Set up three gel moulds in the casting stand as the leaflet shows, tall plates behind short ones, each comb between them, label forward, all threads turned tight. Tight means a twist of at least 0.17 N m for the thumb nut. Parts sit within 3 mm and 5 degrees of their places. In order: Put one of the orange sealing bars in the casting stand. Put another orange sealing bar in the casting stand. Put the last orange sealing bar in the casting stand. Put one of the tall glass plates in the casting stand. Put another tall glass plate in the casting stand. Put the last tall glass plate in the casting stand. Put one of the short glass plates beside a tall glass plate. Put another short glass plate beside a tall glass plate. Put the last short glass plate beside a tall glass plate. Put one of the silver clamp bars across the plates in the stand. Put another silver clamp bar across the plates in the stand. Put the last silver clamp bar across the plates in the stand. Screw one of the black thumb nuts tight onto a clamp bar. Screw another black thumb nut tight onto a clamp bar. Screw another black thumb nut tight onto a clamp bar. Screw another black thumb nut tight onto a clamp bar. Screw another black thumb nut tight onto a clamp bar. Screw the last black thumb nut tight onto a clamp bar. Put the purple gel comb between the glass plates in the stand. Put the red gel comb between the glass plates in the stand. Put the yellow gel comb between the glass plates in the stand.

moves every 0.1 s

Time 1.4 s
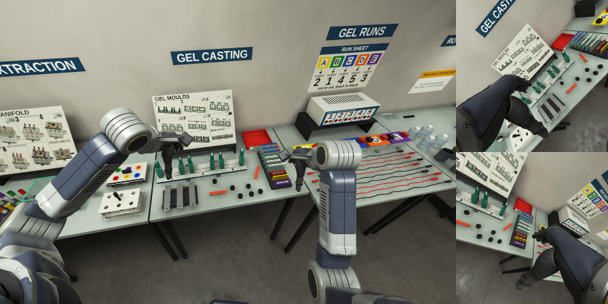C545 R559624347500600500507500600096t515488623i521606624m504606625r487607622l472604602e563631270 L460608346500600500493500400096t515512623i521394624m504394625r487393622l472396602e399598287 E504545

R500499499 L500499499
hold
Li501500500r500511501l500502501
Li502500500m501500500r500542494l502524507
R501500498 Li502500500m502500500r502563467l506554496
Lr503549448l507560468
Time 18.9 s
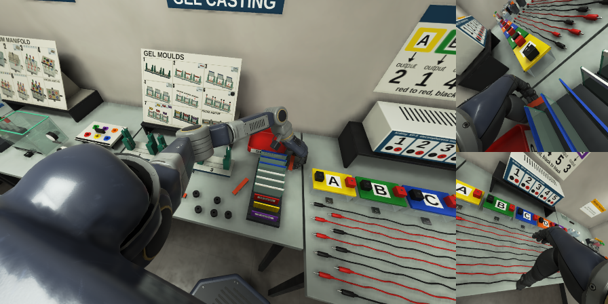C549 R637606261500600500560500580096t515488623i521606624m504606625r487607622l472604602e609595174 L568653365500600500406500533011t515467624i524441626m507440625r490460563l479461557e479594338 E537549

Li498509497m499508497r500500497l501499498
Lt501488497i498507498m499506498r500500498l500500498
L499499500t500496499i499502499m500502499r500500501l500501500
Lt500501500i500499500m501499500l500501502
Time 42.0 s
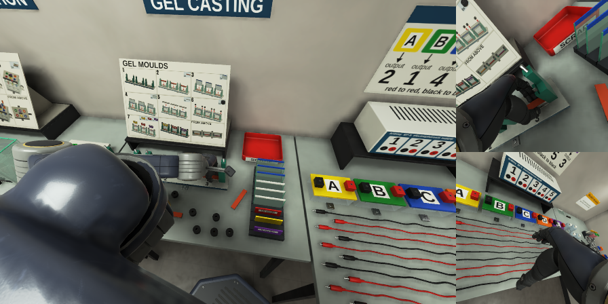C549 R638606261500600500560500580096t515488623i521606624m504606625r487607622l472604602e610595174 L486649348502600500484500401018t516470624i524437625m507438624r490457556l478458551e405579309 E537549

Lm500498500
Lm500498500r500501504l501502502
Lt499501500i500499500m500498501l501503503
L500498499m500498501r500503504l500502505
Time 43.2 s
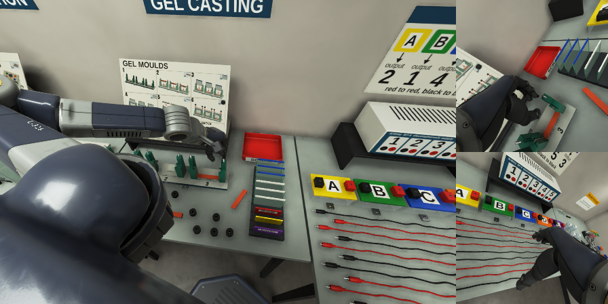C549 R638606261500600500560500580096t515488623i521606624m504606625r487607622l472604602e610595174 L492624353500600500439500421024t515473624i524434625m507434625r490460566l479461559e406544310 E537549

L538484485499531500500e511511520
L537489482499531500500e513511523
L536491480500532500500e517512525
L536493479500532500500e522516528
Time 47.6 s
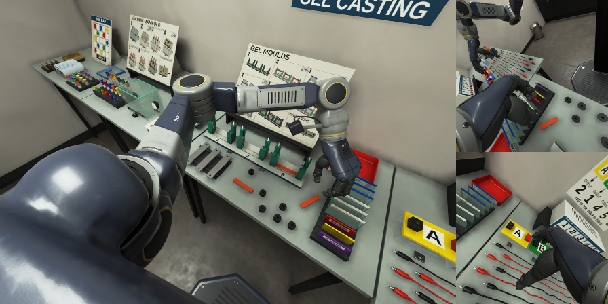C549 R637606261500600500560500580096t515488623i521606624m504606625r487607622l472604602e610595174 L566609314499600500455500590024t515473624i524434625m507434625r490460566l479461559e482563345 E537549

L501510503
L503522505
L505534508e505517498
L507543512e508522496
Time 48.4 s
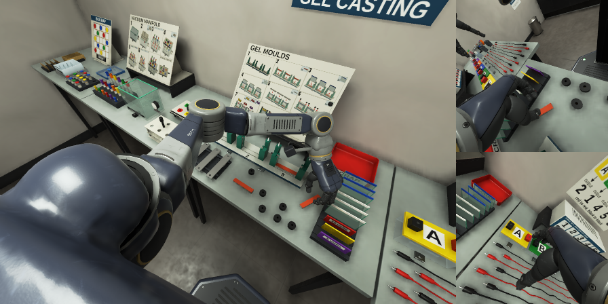C549 R637606261500600500560500580096t515488623i521606624m504606625r487607622l472604602e609595174 L572638322499600500455500590024t515473624i524434625m507434625r490460566l479461559e488578342 E537549

L501513503e504506497
L499503501
hold
hold
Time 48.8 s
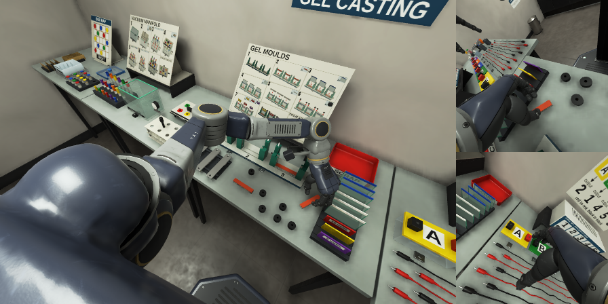C549 R637606261500600500560500580096t515488623i521606624m504606625r487607622l472604602e609595174 L573642323499600500456500590024t515473624i524434625m507434625r490460566l479461559e489579341 E537549

L499499500
hold
L499504501500499499500
L500513501500498498500
L499519501
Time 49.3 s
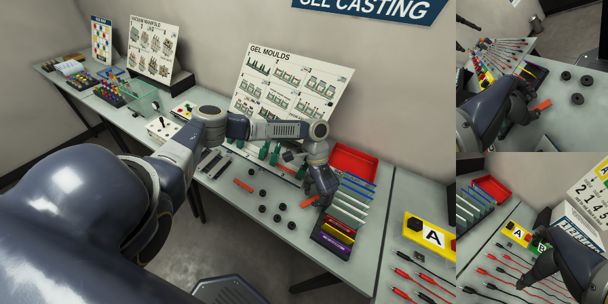C549 R637606261500600500560500580096t515488623i521606624m504606625r487607622l472604602e609595174 L573644323501600500454500589024t515473624i524434625m507434625r490460566l479461559e489581341 E537549

L499520501
L499517500t500495500i500504500m500505500
L499512499
L499507499i500504500m500505500
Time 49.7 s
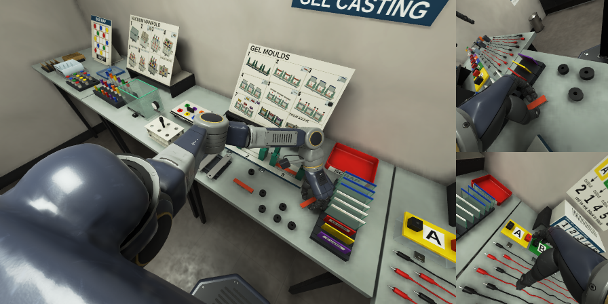C549 R637606261500600500560500580096t515488623i521606624m504606625r487607622l472604602e609595174 L573652323501600500454500589017t515469624i524437625m507437625r490460566l479461559e489585339 E537549

Lt500496500i500504500m500506500
L499500500t500496500i500504500
Lt500501500i500505500m499500499
Lt500497499i500501500m499503499
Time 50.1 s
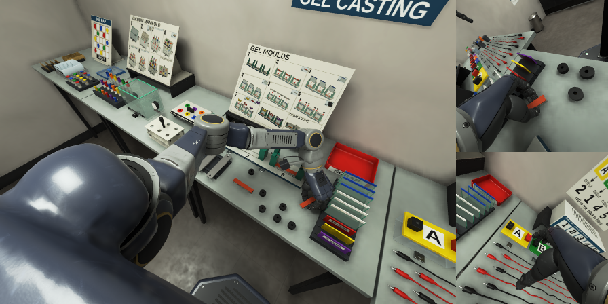C549 R637606261500600500560500580096t515488623i521606624m504606625r487607622l472604602e609595174 L573653323501600500454500589014t515469625i524440626m507440626r490460566l479461559e490586339 E537549

L498500500t501490497i499503499m499506498r500500498l500500499
Lt501484495i499505498m500508497r500500497l501500497
Lt501482494i499506497m500508496r500500497
Li499507497m500509496r500500497l501499497
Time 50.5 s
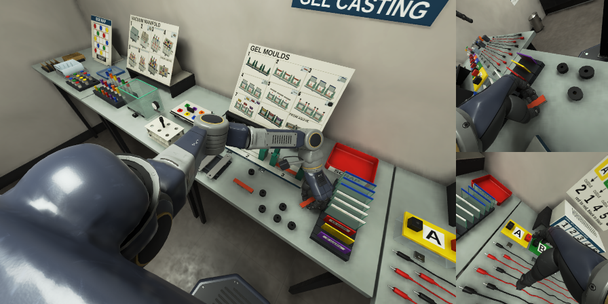C549 R637606261500600500560500580096t515488623i521606624m504606625r487607622l472604602e609595174 L573653323501600500454500589011t515467624i524441625m507441626r490460563l479461557e489586339 E537549

L499493500500499499500t501484495r500500497e499493503
L498482500500496499500r500500497l500499498
L494470505500489500500r500500497l500500498
L488460512500480499500
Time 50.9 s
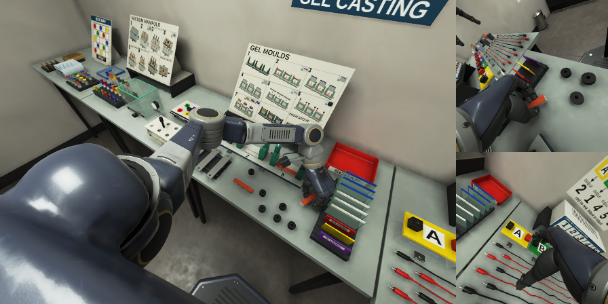C549 R637606261500600500560500580096t515488623i521606624m504606625r487607622l472604602e609595174 L572646324501600500447500585011t515467624i524441625m507441626r490460560l479460554e485581342 E537549

L481458519501474498500r500499497l500499498e456478513
L476462524501470499500e452475510
L474469527501469499500e455473506
L473474529501469499500r500499499l500499499
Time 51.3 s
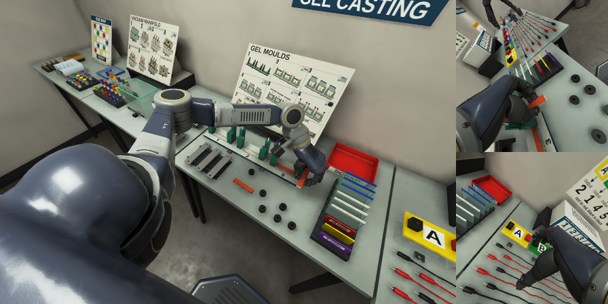C549 R637606261500600500560500580096t515488623i521606624m504606625r487607622l472604602e610595174 L563629334503600503416501554011t515467624i524441625m507441626r490459557l478459552e465570346 E537549

L473477529501469500500
L474480529501468500500e466471496
L474483530502468500500r499499499e469466493
L473484531502469500500e476467492
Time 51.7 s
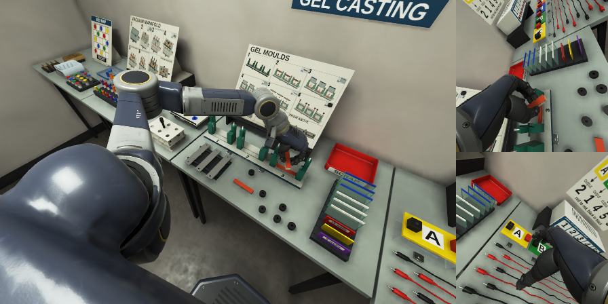C549 R637606261500600500560500580096t515488623i521606624m504606625r487607622l472604602e610596174 L553622346501600506401501515011t515467624i524441625m507441626r490458557l478458551e449558344 E537549

L473486532501469500500e481467490
L474488534501468500500e483476491
L473494535502468501500e486495494
L473498538502469501500e488508497
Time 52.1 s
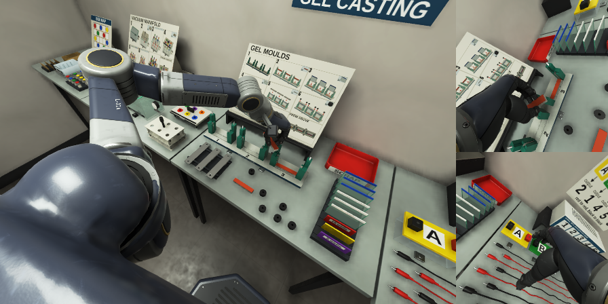C549 R637606261500600500560500580096t515488623i521606624m504606625r487607622l472604602e610595174 L540616363497600508407500462011t515467624i524441625m507441626r490458556l478458551e440548340 E537549

L475509538501469501500e497512501
L479521536501470501500e506511504
L486528528502474501500e511512506
L493530516501481501500e515515507
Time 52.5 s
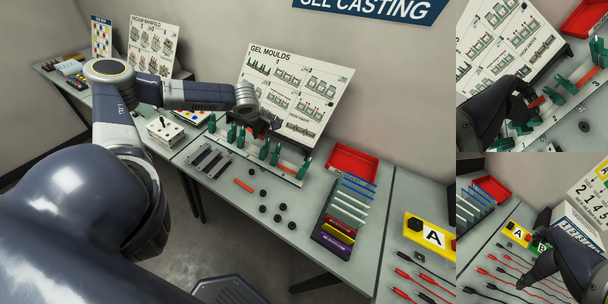C549 R637606261500600500560500580096t515488623i521606624m504606625r487607622l472604602e610595174 L530624378492599507432500426011t515467624i524441625m507441626r490458556l478458551e441553341 E537549

L498522505501488501500
L499509500
L499501499
hold
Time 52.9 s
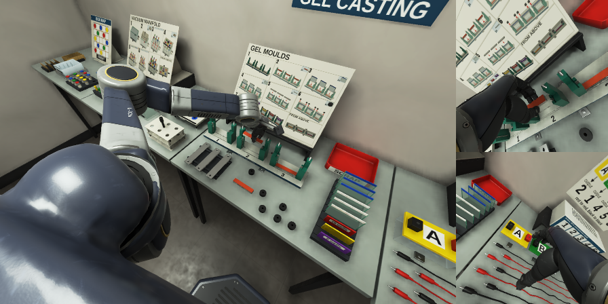C549 R637606261500600500560500580096t515488623i521606624m504606625r487607622l472604602e610595174 L530629380491599507441500420011t515467624i524441625m507441626r490458556l478458551e443556342 E537549

hold
L499504499
L499509498
L499510499500501500500
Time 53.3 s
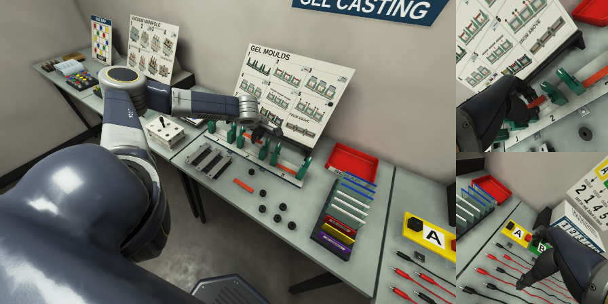C549 R637606261500600500560500580096t515488623i521606624m504606625r487607622l472604602e610595174 L529631380490599507441500420011t515467624i524441625m507441626r490458556l478458551e443558342 E537549

L499508499
L500505498
L501502498499500499500
L500502499497500496500
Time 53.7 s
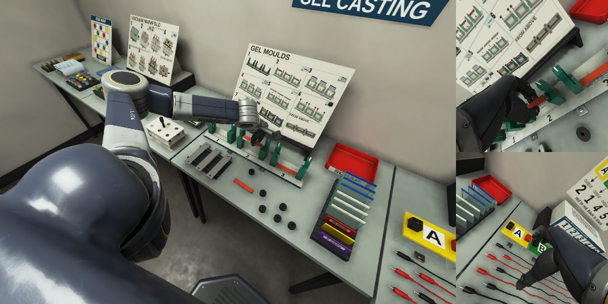C549 R637606261500600500560500580096t515488623i521606624m504606625r487607622l472604602e610595174 L530634379491599506440499420011t515467624i524441625m507441626r490458556l478458551e444560342 E537549

L498502500496500494500
L497502500496500494500
L497501501497500495500
hold
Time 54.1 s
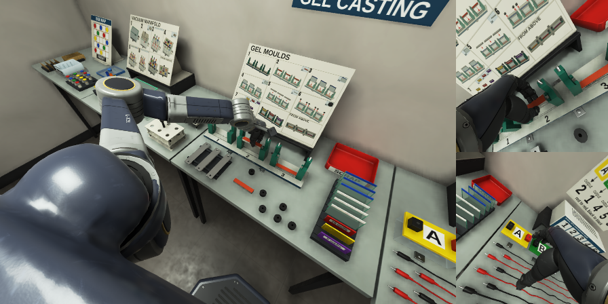C549 R637606261500600500560500580096t515488623i521606624m504606625r487607622l472604602e610595174 L529635380499600501440500420011t515467624i524441625m507441626r490458556l478458551e440563341 E537549

hold
hold
hold
L500509499e503503501
